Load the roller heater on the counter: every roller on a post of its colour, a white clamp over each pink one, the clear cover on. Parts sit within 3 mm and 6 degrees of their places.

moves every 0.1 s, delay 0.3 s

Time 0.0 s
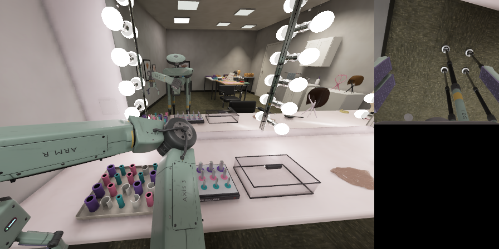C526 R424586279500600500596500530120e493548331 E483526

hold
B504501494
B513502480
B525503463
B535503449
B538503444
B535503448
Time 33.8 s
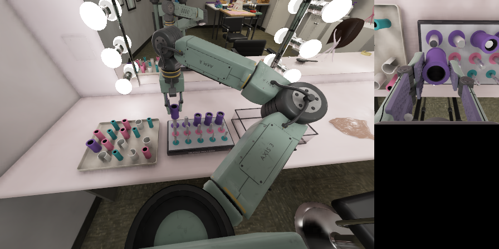C549 R490592359499600500599501511036e563552312 E494549

R505507502
hold
hold
R499500500
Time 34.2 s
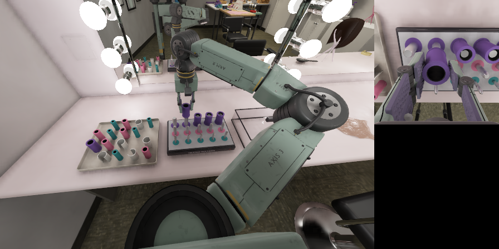C549 R501596363500600500599500511036e568552306 E494549

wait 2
R500505500
R500510500
R500515500
R500520500
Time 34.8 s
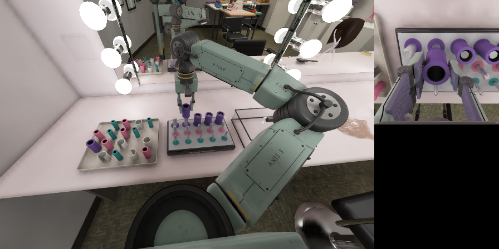C549 R500596363500600500599500511036e568552306 E494549

R500525500
R500526500
R500521500
R500514500500500500510
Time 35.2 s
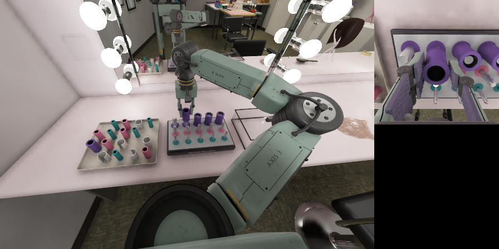C549 R500604364500600500599500511036e569555307 E494549

R500507500500500500508
hold
hold
hold
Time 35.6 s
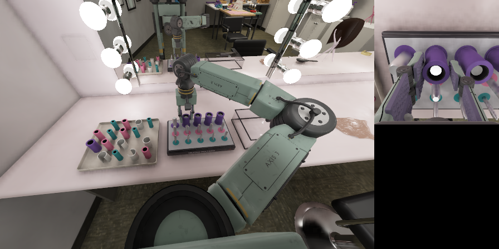C549 R500612364500600500599500511040e570560307 E494549

hold
R500495500
R500490500
R500482500
R498477499
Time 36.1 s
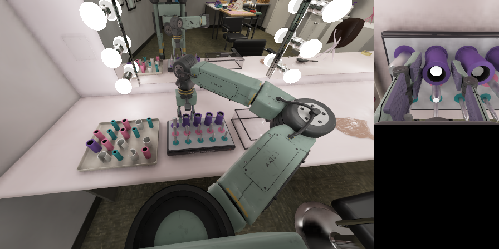C549 R500612363500600500599500511044e570560307 E494549

R483477495
R467483491
R456493487
R452501485
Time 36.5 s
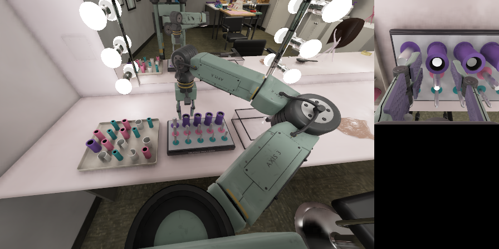C549 R499604363500600500599500510044e569556307 E494549

R451504485e474491521
R449505485
R451504485
R450504484
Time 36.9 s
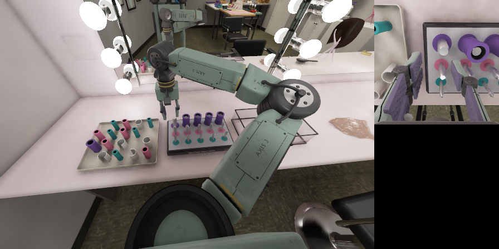C549 R480601357500600500599500511044e561552314 E494549

R450503485
R449503485
R450503485e460503521
R451503485e458511522
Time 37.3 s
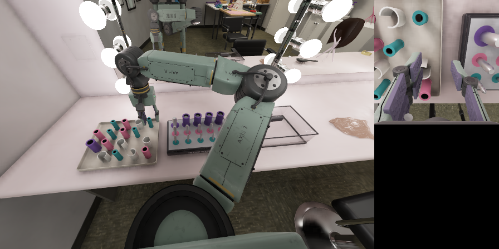C549 R458603350501600500599499511044e546548324 E494549

R450503485e456508518
R449503485
R451502485
R451502485
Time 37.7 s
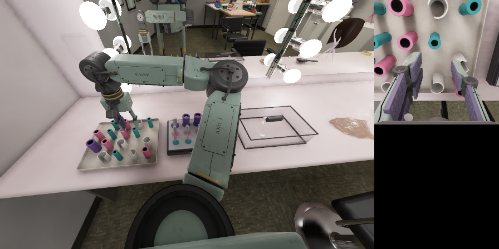C549 R436604343501600500599499511044e528549334 E494549

R451502486
R452503486
R455506486
R462510488
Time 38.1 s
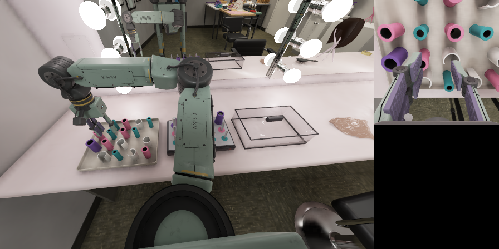C549 R414605337501600500599499511044e506549338 E494549

R477512493
R489511497
R497506500
R500502500
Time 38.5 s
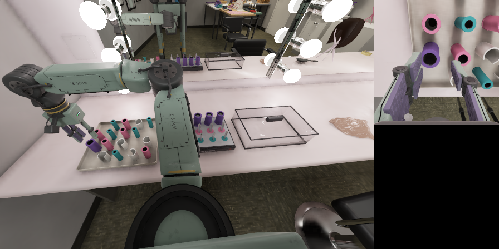C549 R396608331501600500599499511044e487550338 E494549

hold
R500500500
R500501500
R500506500
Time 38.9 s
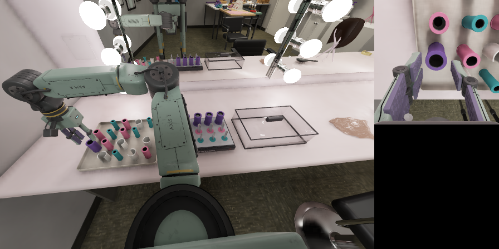C549 R394611331500600500599500511044e484552338 E494549

R500511500
R500517501
R500521500
R500518500
R500511500500500500488
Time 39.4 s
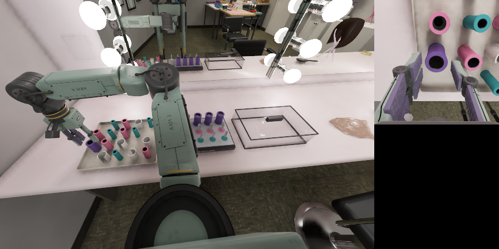C549 R394613331500600500599500511044e484553338 E494549

R500505500
hold
hold
hold
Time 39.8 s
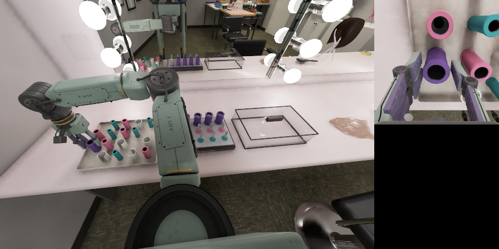C549 R394620331501600500599499511043e484556339 E494549

R500494500
R500486500
R500473500
R502461501
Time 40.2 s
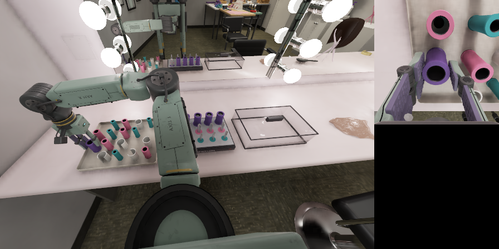C549 R394621331500600500599500511036e484557339 E494549

R509455503
R517454506
R530462510
R541474513
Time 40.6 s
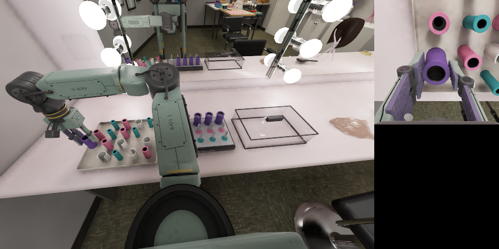C549 R395610331500600500599500511036e485552338 E494549

R547485516
R550493517
R550498517
R550500517
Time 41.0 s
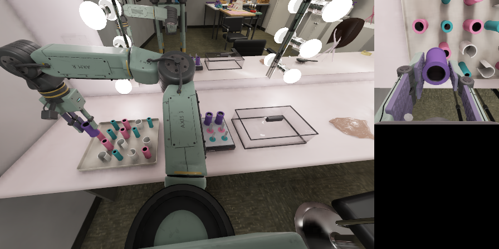C549 R407593335500600500599500511036e497544336 E494549

R551501517e547503491
R551501517
R551500517
R551500517
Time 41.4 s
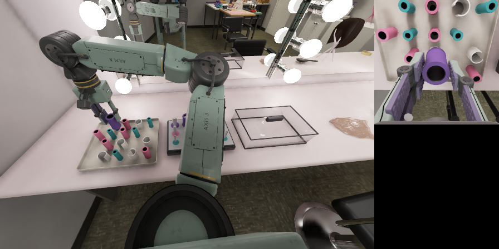C549 R429591343500600500599500511036e518545335 E494549

R550500517
R550500517
R550500517
R549500516
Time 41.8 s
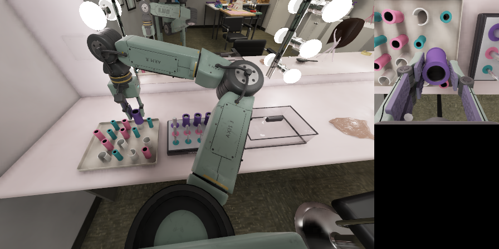C549 R451592350500600500599500511036e538549329 E494549

R546503515e528505480
R540506514e523493477
R527509509e514491483
R512509504
